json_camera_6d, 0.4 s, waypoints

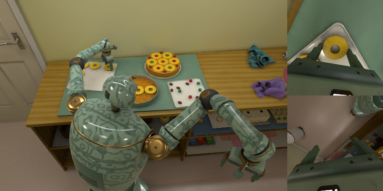R 373 300 812, 2 66 75, -86 -37 35, 110. L -274 -230 1615, 1 67 75, 56 62 -56, 77. Base. Camera 1078, -2 -67 -75
{"right": {"position": [0.373, 0.300, 0.812], "rotation": [-0.509, 0.655, -0.559, -0.861, -0.369, 0.351], "gripper": 0.110}, "left": {"position": [-0.274, -0.230, 1.615], "rotation": [0.829, -0.421, 0.368, 0.559, 0.616, -0.555], "gripper": 0.077}, "base": [0.000, 0.000, 0.000]}

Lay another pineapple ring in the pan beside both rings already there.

{"right": {"position": [0.372, 0.300, 0.812], "rotation": [-0.509, 0.655, -0.559, -0.861, -0.369, 0.351], "gripper": 0.110}, "left": {"position": [-0.259, -0.247, 1.581], "rotation": [0.798, -0.453, 0.397, 0.602, 0.592, -0.535], "gripper": 0.074}, "base": [0.000, 0.000, 0.000]}
